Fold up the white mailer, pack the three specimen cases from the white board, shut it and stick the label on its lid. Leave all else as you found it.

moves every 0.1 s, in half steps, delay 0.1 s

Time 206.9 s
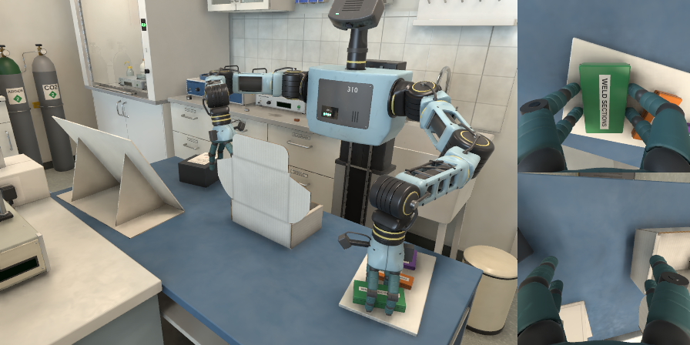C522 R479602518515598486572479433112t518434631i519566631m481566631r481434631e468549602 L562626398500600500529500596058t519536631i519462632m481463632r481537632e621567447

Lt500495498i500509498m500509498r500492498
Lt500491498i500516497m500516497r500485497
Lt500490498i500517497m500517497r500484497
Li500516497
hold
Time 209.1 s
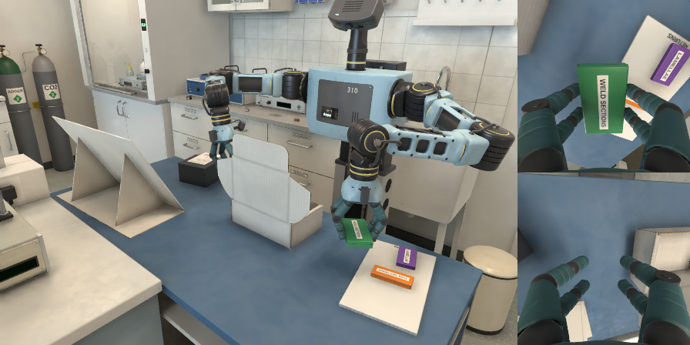C522 R479602518515598486572479433037t519474631i519527631m481526631r481473631e468549602 L556607429500600499598500480050t519532630i519466631m481467631r481533631e631562446

Rt500499501i500501501m500502501r500499501 L442488608501582499500
L419490616501560499500e415504500
L396494618501536501500e391504506
Rt500499500m500501500 L385498617501518501500
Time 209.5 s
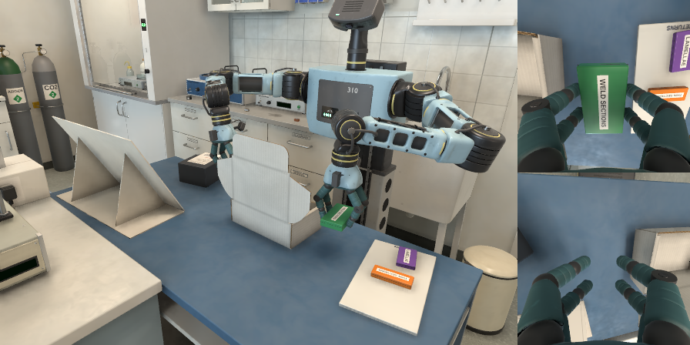C522 R479602518515598486572479433033t519475631i519524631m481524631r481476631e468549602 L548605445501600499578499438050t519532630i519466631m481467631r481533631e623563446

L378500613
L378506610
L380522603
L389544595
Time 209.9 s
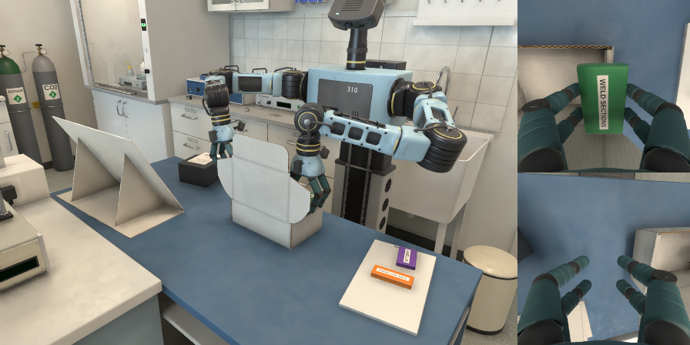C522 R479602518515598486572479433034t519474631i519525631m481525631r481475631e468549602 L529605463501600500573499431050t519532630i519466631m481467631r481533631e603564449

L418584570
L450614543
L478612520
L494586505
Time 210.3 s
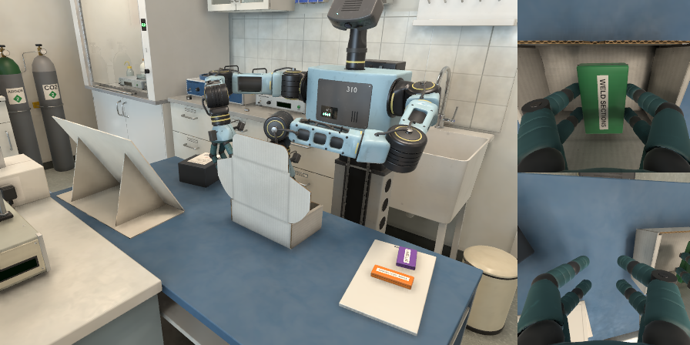C522 R479602518515598486572479433034t519474631i519525631m481525631r481475631e468549602 L514616476501600500573499431050t519532630i519466631m481467631r481533631e588568457

L500550500
L504526499
hold
hold
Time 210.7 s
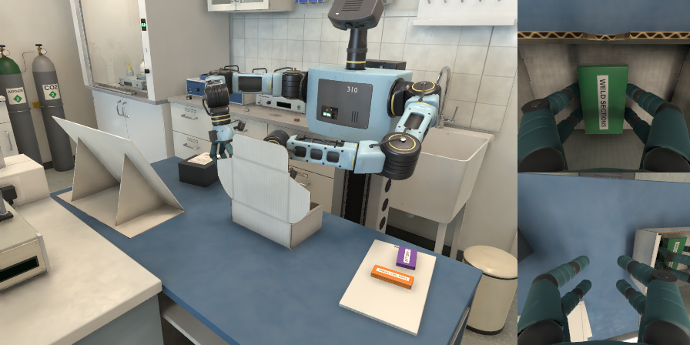C522 R479602518515598486572479433034t519474631i519525631m481525631r481475631e468549602 L513627476500600500573500432050t519532630i519466631m481467631r481533631e588573459

hold
hold
L503498500
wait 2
R504498499
L504498499
hold
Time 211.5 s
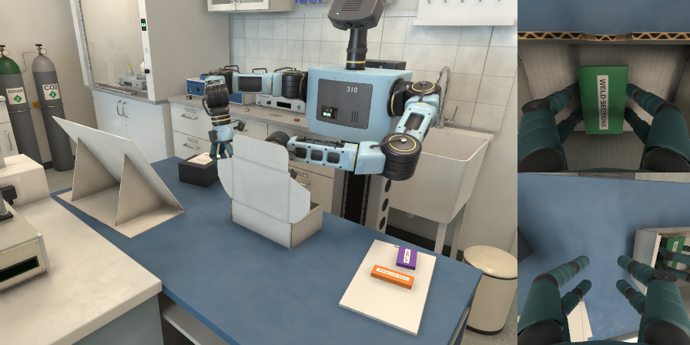C522 R479602518515598486572479433034t519474631i519525631m481525631r481475631e468549602 L513627476500600500573500432050t519532630i519466631m481467631r481533631e588573459

hold
L503498500
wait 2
Lt500495500i500508499m500508499r500492499
Lt501500500i500499500m500499500r500499500
Lt500502500i500498500m500498500r500502500
Lt500504500i500496500m500496500r500504500
Lt500507500i500494500m500494500r500506500
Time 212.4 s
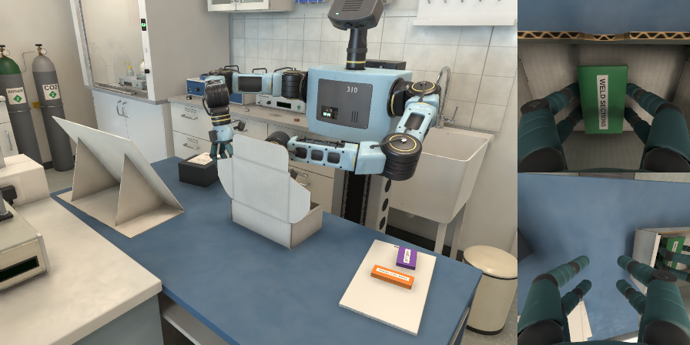C522 R479602518515598486572479433034t519474631i519525631m481525631r481475631e468549602 L513627476500600500573500432053t519533631i519464631m481465631r481534631e588573459

Lt500506500i500495500m500495500
Lt500503500i500498500m500497500
hold
L503484500e496486496
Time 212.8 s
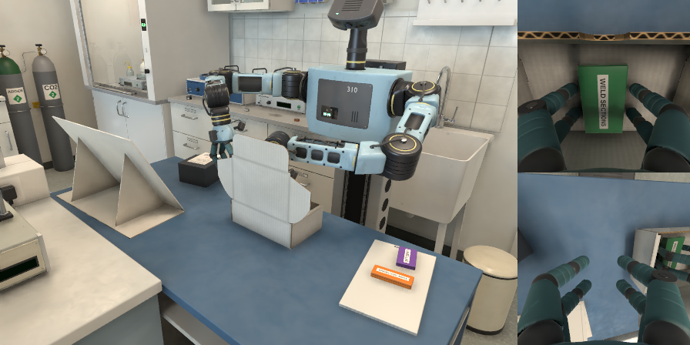C522 R479602518515598486572479433034t519474631i519525631m481525631r481475631e468549602 L513627476500600500573500432064t519540631i519459631m481460631r481539631e588573459

L503456500
L509420495
L520386487
L547382468
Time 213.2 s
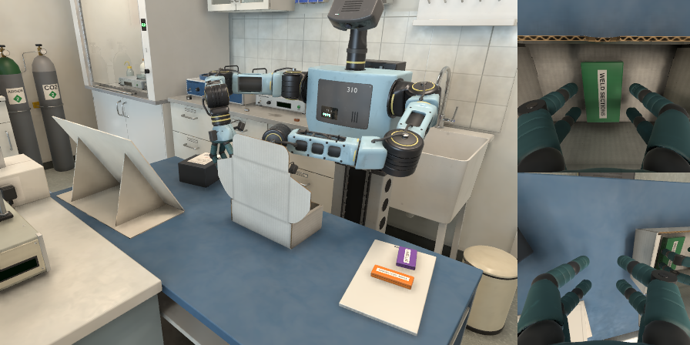C522 R479602518515598486572479433034t519474631i519525631m481525631r481475631e468549602 L513622476500600500573500432064t519540631i519460631m481460631r481540631e588570458

L581408441
L609442415t500495500i500505500m500505500r500495500
L627468399
L631484392t500497500m500504500r500496500
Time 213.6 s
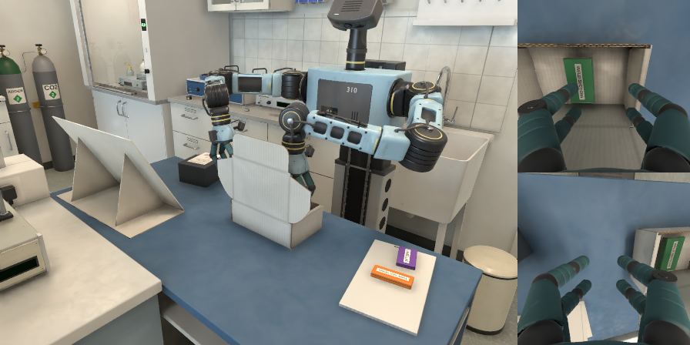C522 R479602518515598486572479433034t519474631i519525631m481525631r481475631e468549602 L525606467499600500573500432060t519537631i519462631m481462631r481538631e597565451

L633492390t500491499i500514498m500514498r500486498e635484473
L629494389500486497500t500496500i500505500m500505500r500495500
L623494389500464497500t500501500i500499500m500498500r500502500
L609496394499438499500
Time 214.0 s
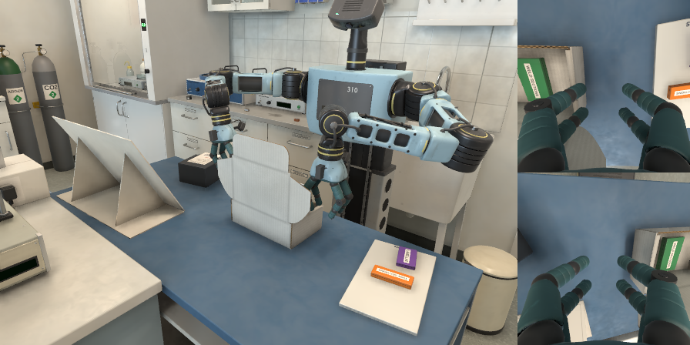C522 R479602518515598486572479433034t519474631i519525631m481525631r481475631e468549602 L545604449499600500575501434045t519531630i519470630m481471631r481530631e619563446

L590498409499416499500
L571498423499404499500
L556496434499398499500
L549496441499398499500
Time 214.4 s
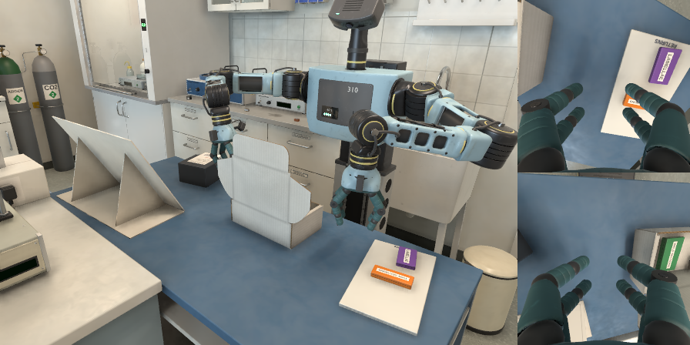C522 R479602517515598486572479433034t519474631i519525631m481525631r481475631e468549602 L559604434500600500596500473053t519535631i519466631m481465631r481535631e633561446

L546496444499396499500
L545496445500396500500
L542498445500396500500
L540498446500396500500e515490502
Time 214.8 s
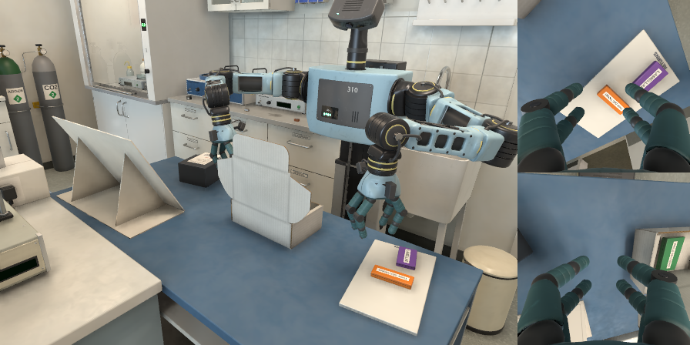C522 R479602518515598486572479433034t519474631i519525631m481525631r481475631e468549602 L566603425500600500596500529053t519535631i519466631m481465631r481535631e638560447

L540498446497396500500
L537496452497406500500
L533496462497422500500
L522498474499446501500
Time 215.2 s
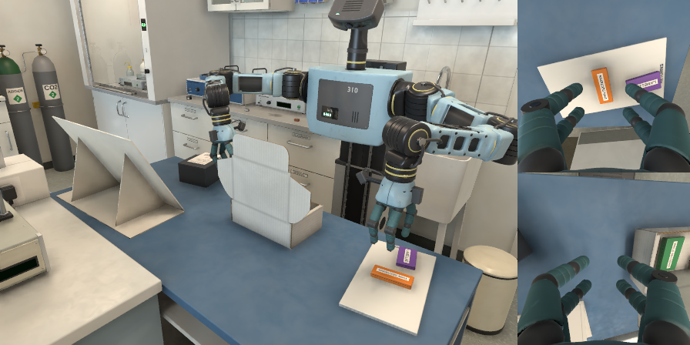C522 R479602517515598486572479433034t519474631i519525631m481525631r481475631e468549602 L572603416500600500567500575053t519535631i519466631m481465631r481535631e641559448

L513498488500470500500
L506498495
hold
hold
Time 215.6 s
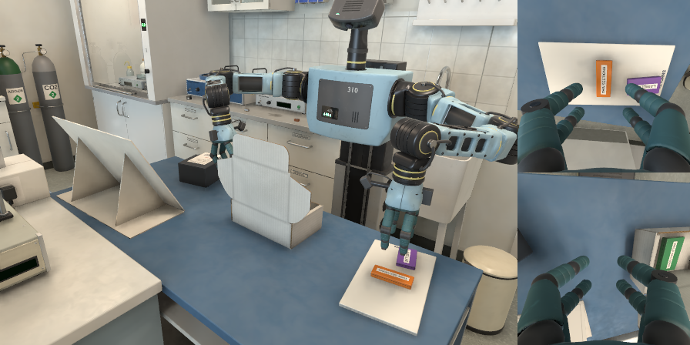C522 R479602517515598486572479433034t519474631i519525631m481525631r481475631e468549602 L574603414500600500552500585053t519535631i519466631m481465631r481535631e642559448

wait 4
L501500504
hold
hold
L500498503
hold
hold
L501516501i500499500
L504536502
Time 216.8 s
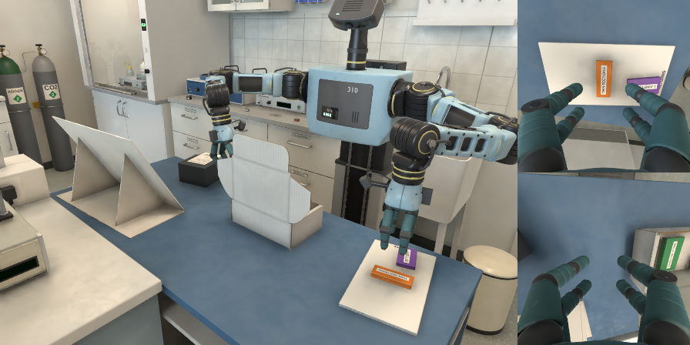C522 R479602517515598486572479433034t519474631i519525631m481525631r481475631e468549602 L574603414500600500552500585053t519535631i519466631m481465631r481535631e642559448

L506562500
L506582500500502500500
L504594499
L503594500
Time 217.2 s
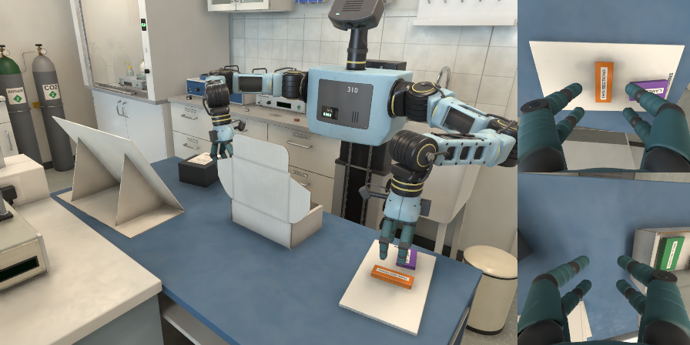C522 R479602518515598486572479433034t519474631i519525631m481525631r481475631e468549602 L575611414500600500552500585054t519535631i519465631m481465631r481535631e643561449

L503578503
L503554503
L501530504
hold
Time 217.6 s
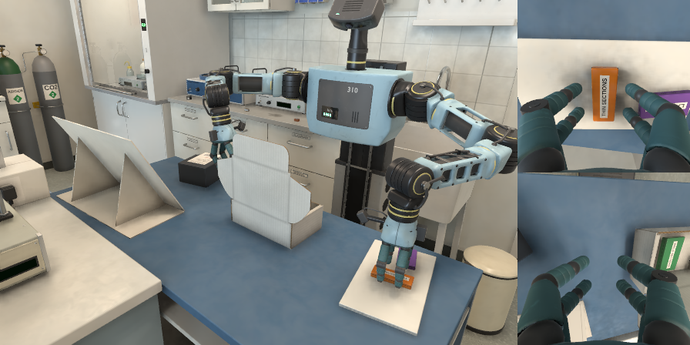C522 R479602517515598486572479433034t519474631i519525631m481525631r481475631e468549602 L575624414501600500553499585054t519535631i519465631m481465631r481535631e643565449

hold
L501500501t500494500i500506500m500506500r500494500
Lt500488500i500512500m500512500r500488500
Lt500488500i500512500m500512500r500488500
